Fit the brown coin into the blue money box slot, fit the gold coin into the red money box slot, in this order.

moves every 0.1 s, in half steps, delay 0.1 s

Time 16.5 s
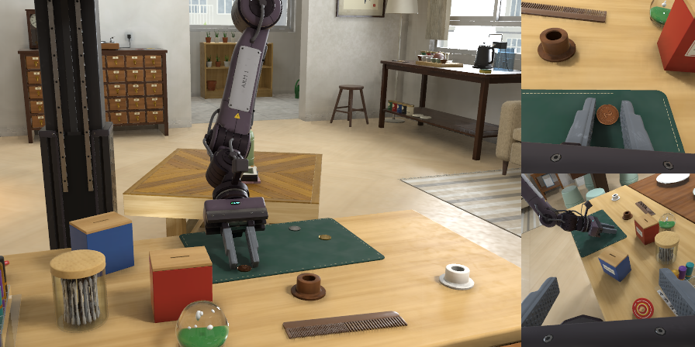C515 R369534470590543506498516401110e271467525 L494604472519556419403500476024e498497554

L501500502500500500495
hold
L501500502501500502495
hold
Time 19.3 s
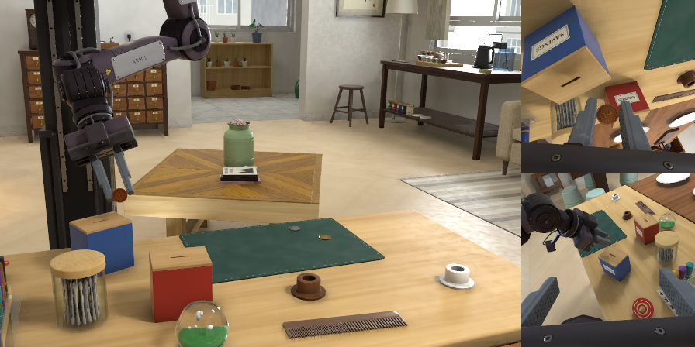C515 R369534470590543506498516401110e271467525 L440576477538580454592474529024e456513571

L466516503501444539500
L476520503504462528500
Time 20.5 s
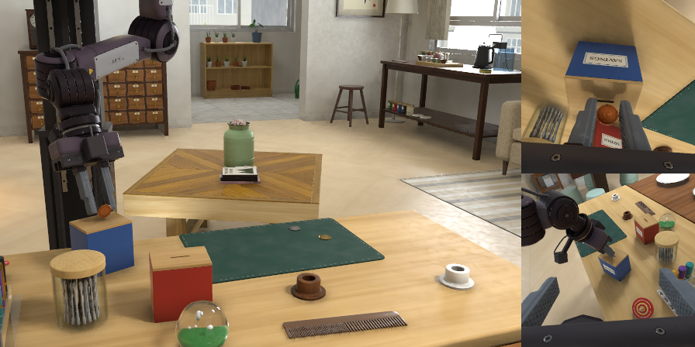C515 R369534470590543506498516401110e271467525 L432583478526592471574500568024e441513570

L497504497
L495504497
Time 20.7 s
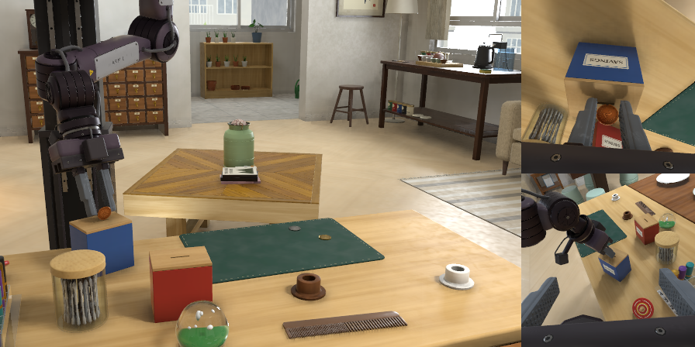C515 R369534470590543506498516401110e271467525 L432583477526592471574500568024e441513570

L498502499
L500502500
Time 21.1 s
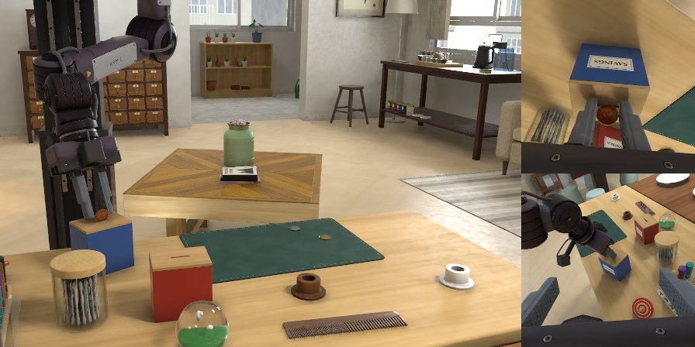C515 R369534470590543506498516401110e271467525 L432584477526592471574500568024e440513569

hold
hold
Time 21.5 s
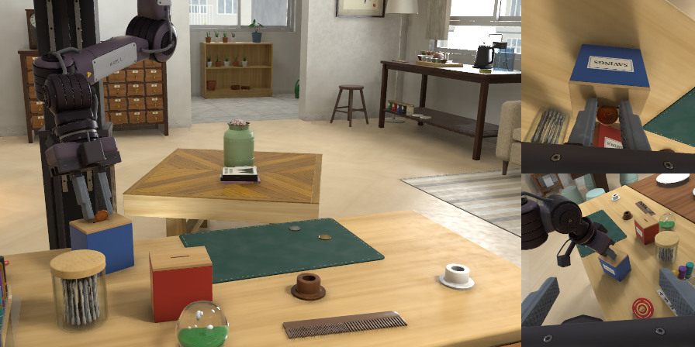C515 R369534470590543506498516401110e271467525 L431585477526592471574500568024e440513569

hold
L502500501
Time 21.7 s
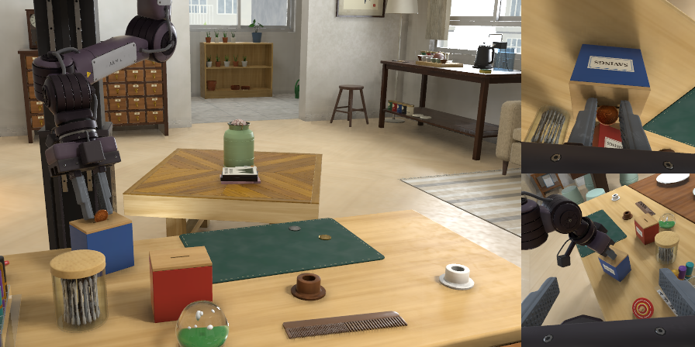C515 R369534470590543506498516401110e271467525 L431584477527592471574500568024e440513569

hold
hold
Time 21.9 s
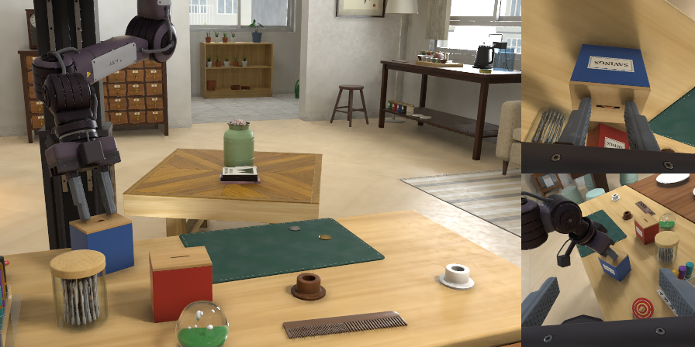C515 R369534470590543506498516401110e271467525 L431585476526592471574500568037e440513569

hold
hold
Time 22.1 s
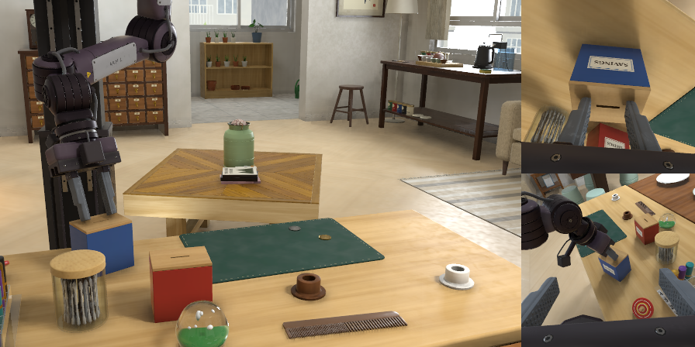C515 R369534470590543506498516401110e271467525 L431585476526592471574500568037e440513569

hold
hold
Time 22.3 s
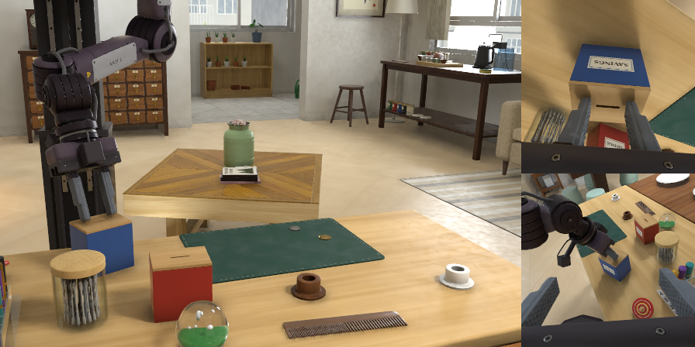C515 R369534470590543506498516401110e271467525 L431585476527592471574500568037e440513569

hold
L515480508495500495500
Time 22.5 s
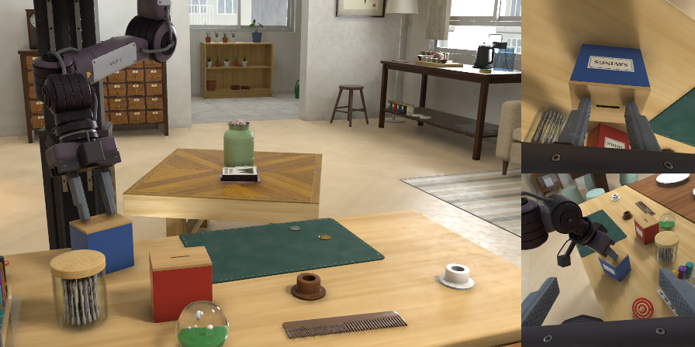C515 R369534470590543506498516401110e271467525 L431585476527592471574500568037e440513569

L533464516490504488500
L561466525494526477500
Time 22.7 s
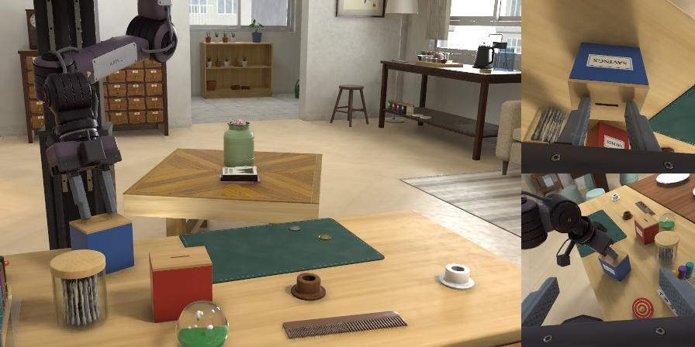C515 R369534470590543506498516401110e271467525 L432583477528591470574500568037e441513570

L581474531498550463500
L591484535504560455500
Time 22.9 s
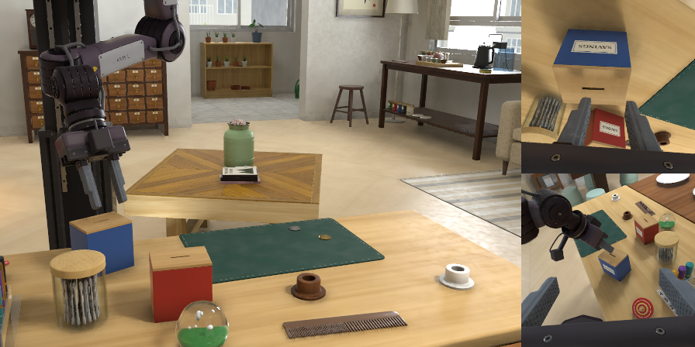C515 R369534470590543506498516401110e271467525 L438579479532588465579495561037e447512574

L591492535508560452500
L590496533511558451500e603472521
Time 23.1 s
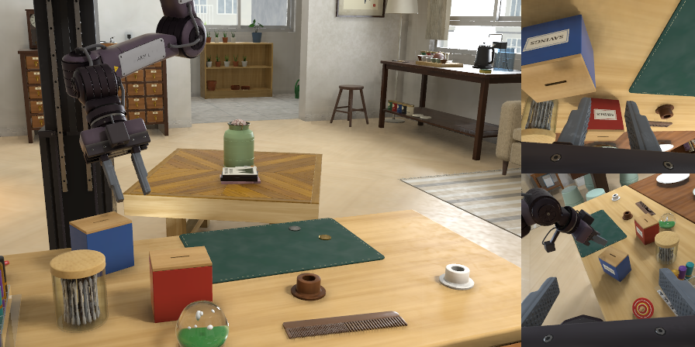C515 R369534470590543506498516401110e271467525 L448577483538582458589480542037e458511579

L590498531515558450500
L590500531517556450500
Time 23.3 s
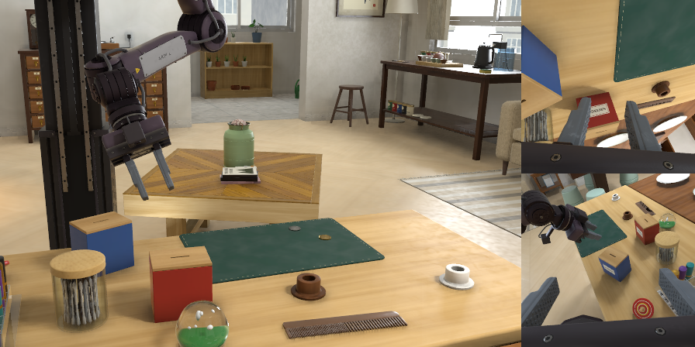C515 R369534470590543506498516401110e271467525 L458576487543577452590462520037e470508581

L586500532519554449500
L586502532523552448500
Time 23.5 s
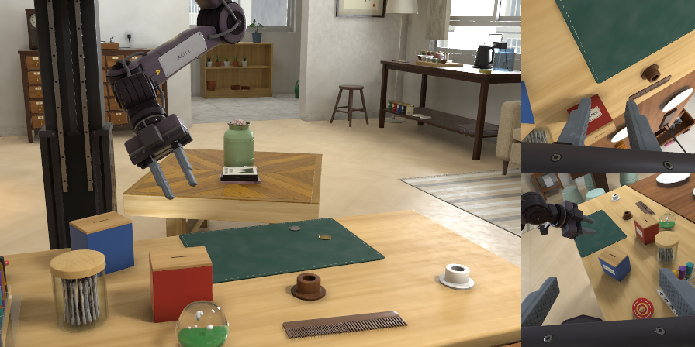C515 R369534470590543506498516401110e271467525 L468577490546572447583445497037e480503583

L588504532525550447500
L587506528525550447500
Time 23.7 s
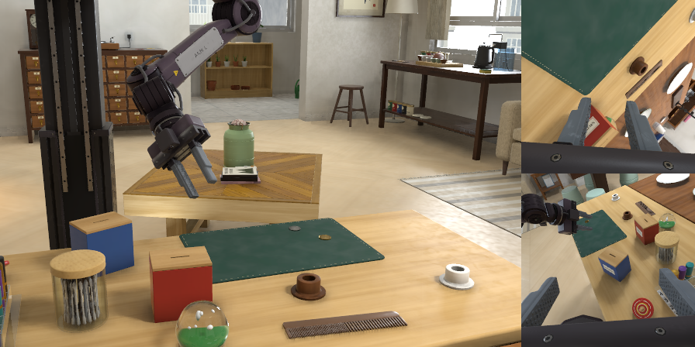C515 R369534470590543506498516401110e271467525 L477577493549567444568431476037e488498584

L583508529529548446500
L583508529531546448500
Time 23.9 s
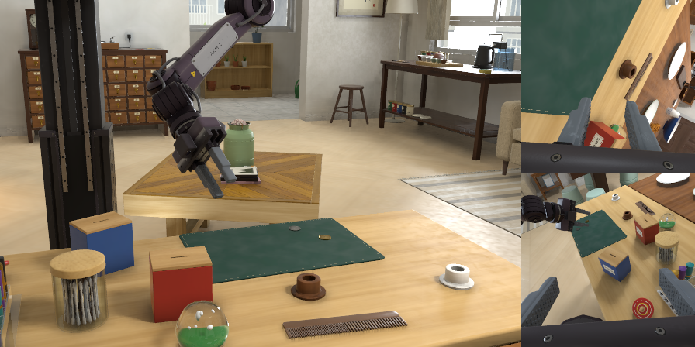C515 R369534470590543506498516401110e271467525 L487577496551562440546422458037e495493583

L580510528534546449500
L580512528536546451500
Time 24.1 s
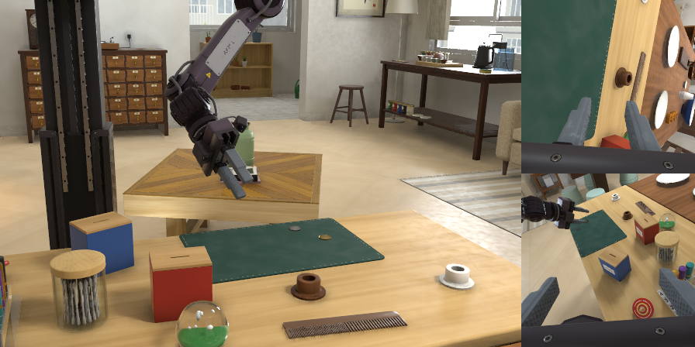C515 R369534470590543506498516401110e271467525 L496578499552559438521421442037e500489582

L576516527539546452500
L575518525541546453500
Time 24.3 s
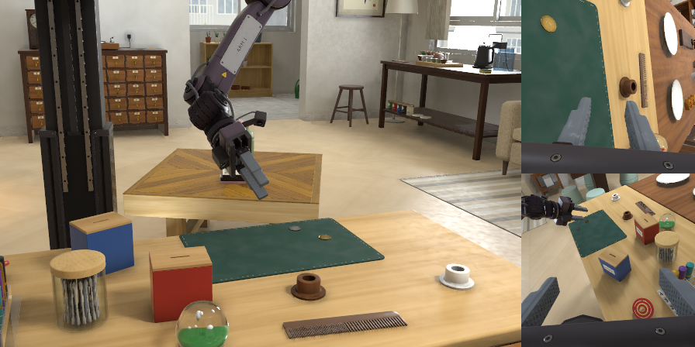C515 R369534470590543506498516401110e271467525 L505580502552558437495429430037e505485581

L573522525541546453500
L571526524539546452500
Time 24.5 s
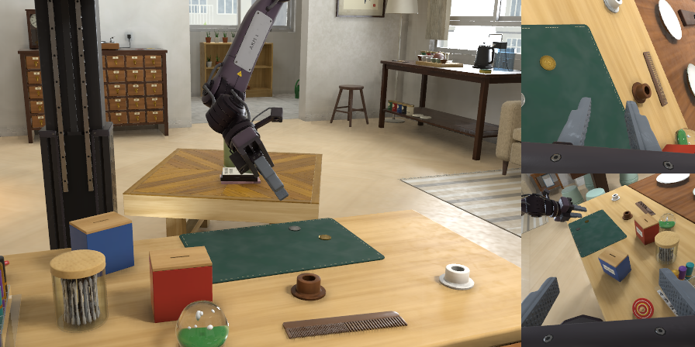C515 R369534470590543505498516401110e271467525 L513582505551558437470444423037e509481579

L565530524539544452500
L556536522535542455500
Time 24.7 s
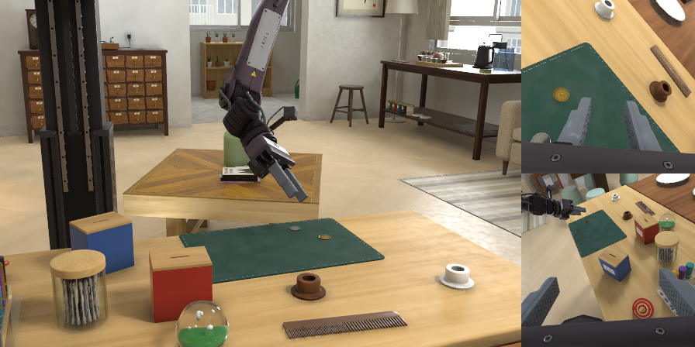C515 R369534470590543506498516401110e271467525 L521585507551558437447463423037e510479578

L547540518531536462500
L530538512520522476500
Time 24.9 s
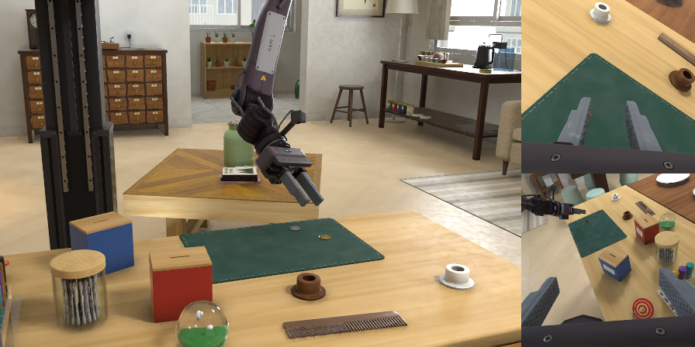C515 R369534470590543505498516401110e271467525 L528589510551558437430484430037e510479577

L514534506509510489500
L504520505503504497500
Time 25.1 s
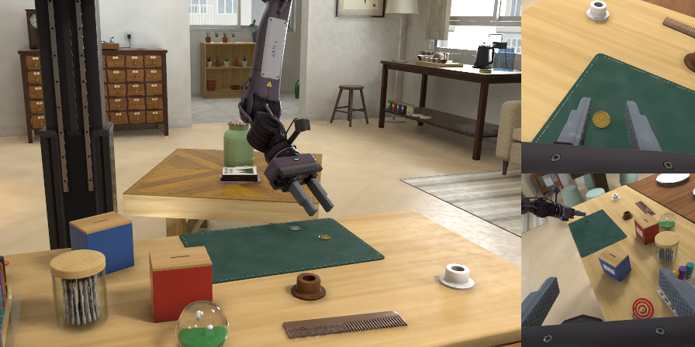C515 R369534470590543505498516401110e271467525 L532594511551558437423498436037e509482575

hold
hold
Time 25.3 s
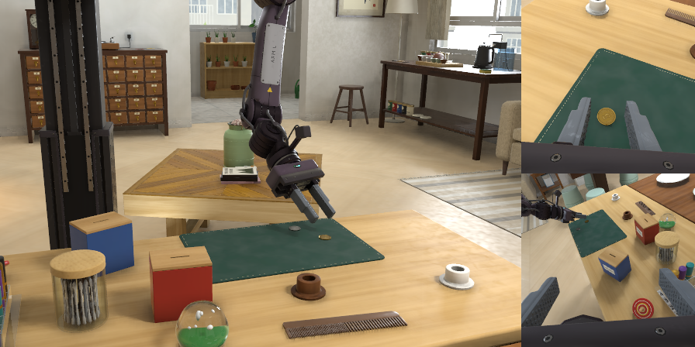C515 R369534470590543506498516401110e271467525 L532596511551559437422500438037e508484575

hold
hold
L501506498499500498500
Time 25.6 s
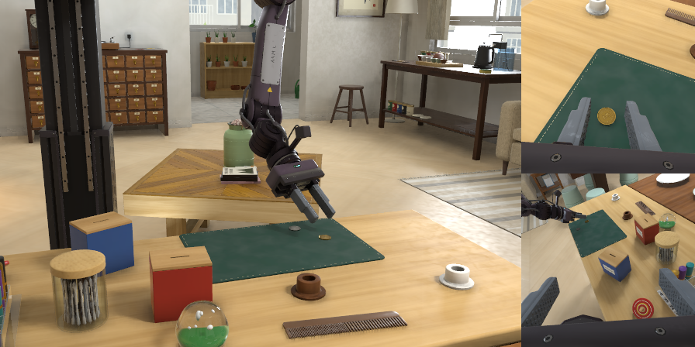C515 R369534470590543506498516401110e271467525 L532596511550559437422500438037e508484575

L505514495
L506524492498500499500
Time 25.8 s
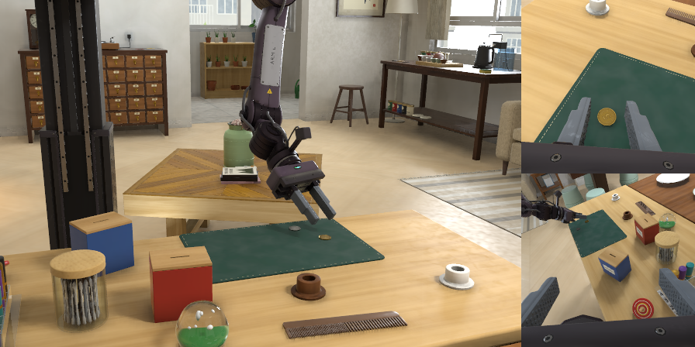C515 R369534470590543506498516401110e271467525 L532597511551558436422500438037e507485575

L508530492
L503524495498500499500
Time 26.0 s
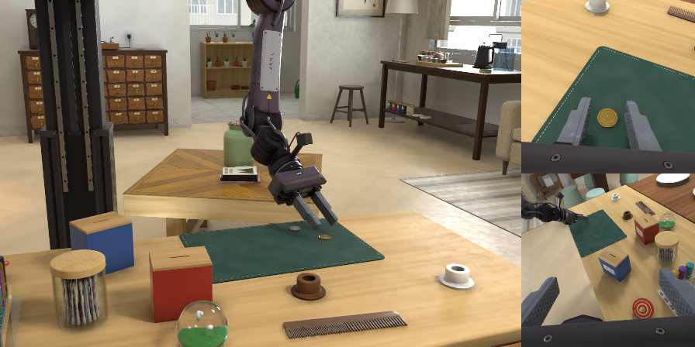C515 R369534470590543506498516401110e271467525 L533600510551557436422500438037e505488574

L502514499
L498512501
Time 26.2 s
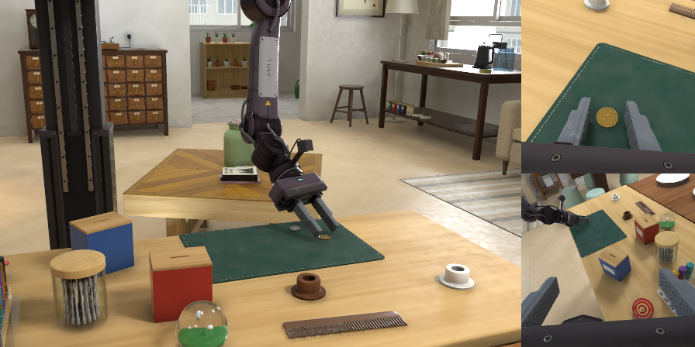C515 R369534470590543506498516401110e271467525 L534603509551557435422500438037e502491573

L500508500
L501504502
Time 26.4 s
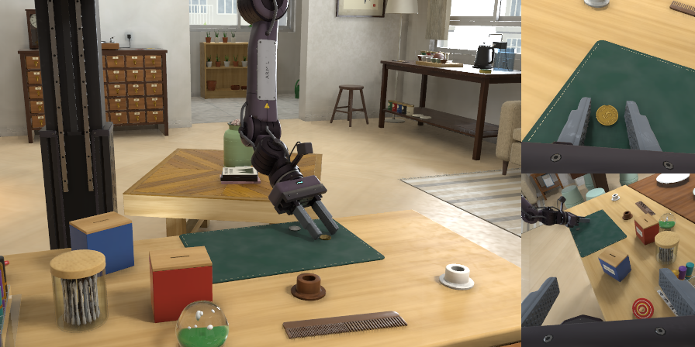C515 R369534470590543505498516401110e271467525 L534604509551557435422500438037e501492573

hold
hold
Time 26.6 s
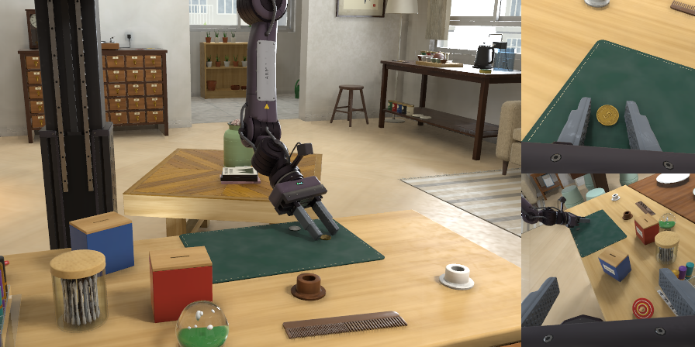C515 R369534470590543506498516401110e271467525 L534604509552556435422500438037e500493572

L499502502500500500495
hold
hold
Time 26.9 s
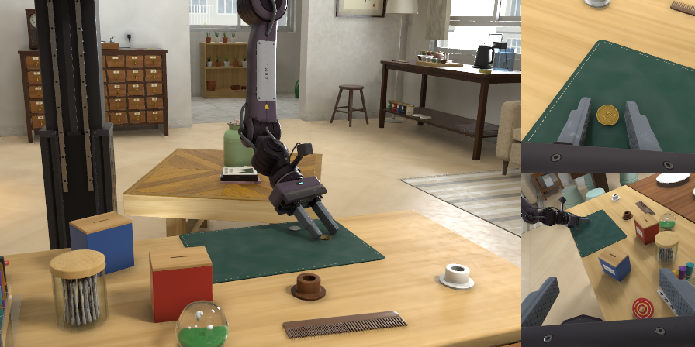C515 R369534470590543506498516401110e271467525 L534604509552556435422500437037e500493572

hold
L499502502500500500495
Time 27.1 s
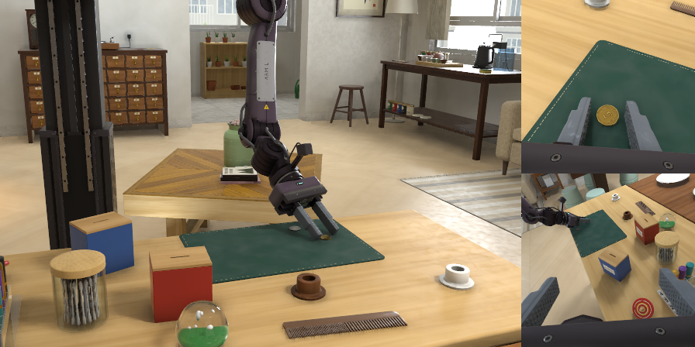C515 R369534470590543506498516401110e271467525 L534604509552556435422500437034e500493572

L499502502500500500495
L499502502501500502495
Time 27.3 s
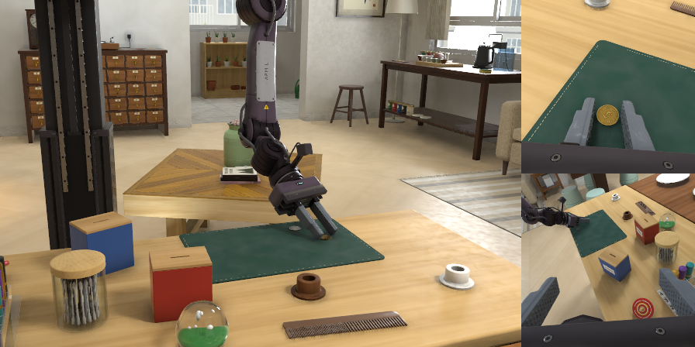C515 R369534470590543506498516401110e271467525 L534604509552556435422500437029e500493572

L499502502501500502495
L499502502500500500495
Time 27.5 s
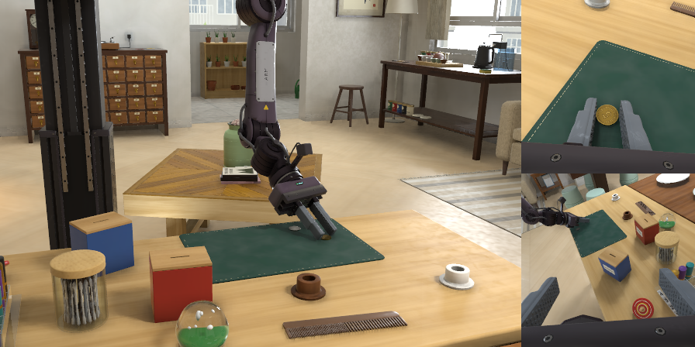C515 R369534470590543506498516401110e271467525 L534604509552556435422500437024e500493572

hold
L498502501502500501495
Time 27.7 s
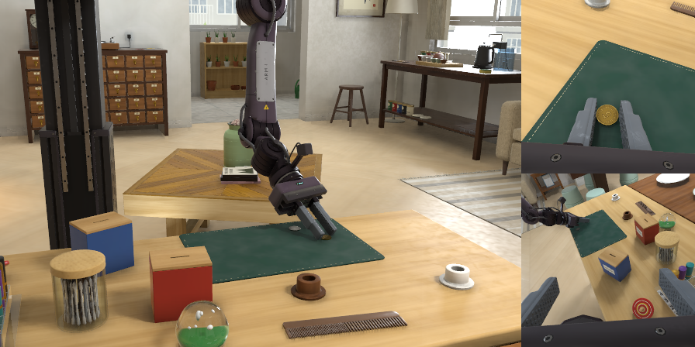C515 R369534470590543506498516401110e271467525 L534604509552556435422500437024e500493572

hold
hold
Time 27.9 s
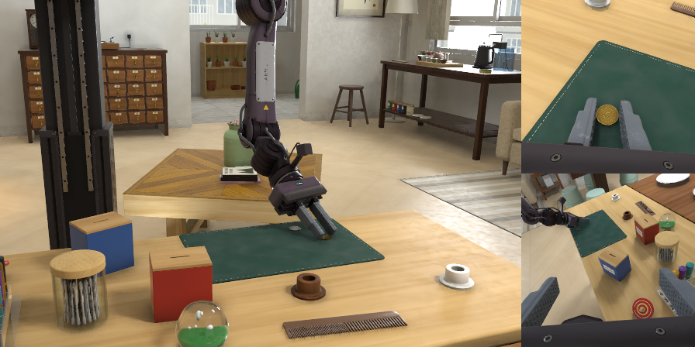C515 R369534470590543506498516401110e271467525 L534604509552556436422500437024e500493572

L499502502500500500504
hold
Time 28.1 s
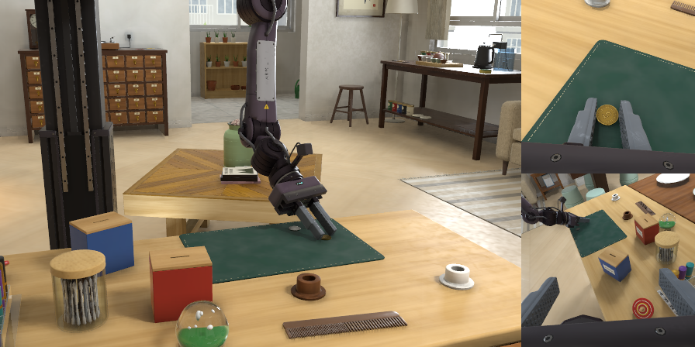C515 R369534470590543506498516401110e271467525 L534604509552556436422500437024e500493572

L499498502
L495476497
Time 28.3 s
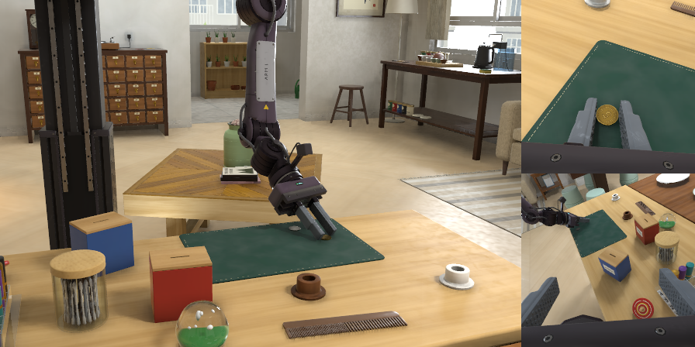C515 R369534470590543506498516401110e271467525 L534604509552556436422500437024e500493572

L489448489497500503500e540456503
L475430472486490518500
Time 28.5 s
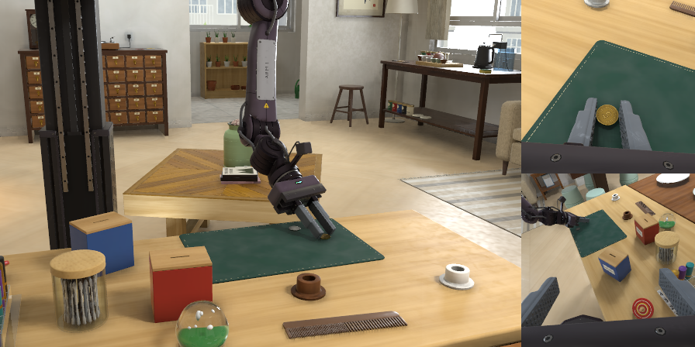C515 R369534470590543506498516401110e271467525 L533602508552556436422500437024e502491573

L461424455472476535500
L449432444465470545500
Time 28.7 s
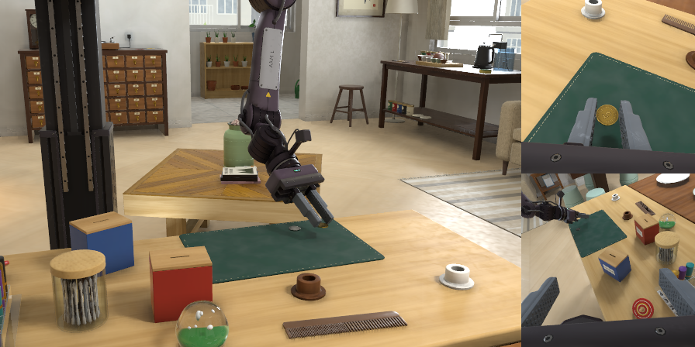C515 R369534470590543506498516401110e271467525 L531595506551557435424493435024e507485573

L446446440463466552500
L446458440462464556500
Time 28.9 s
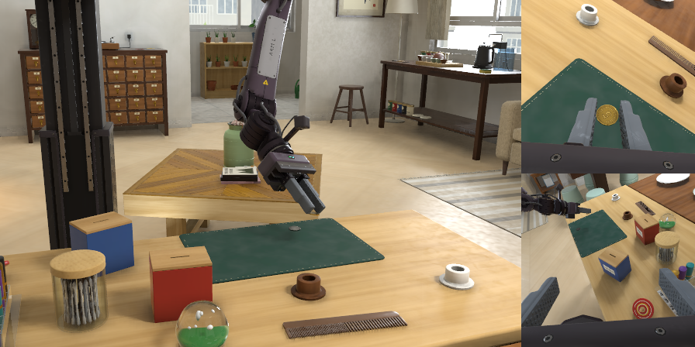C515 R369534470590543506498516401110e271467525 L525587499549556433436472429024e510481574

L446466438462464556500
L443472437462464558500
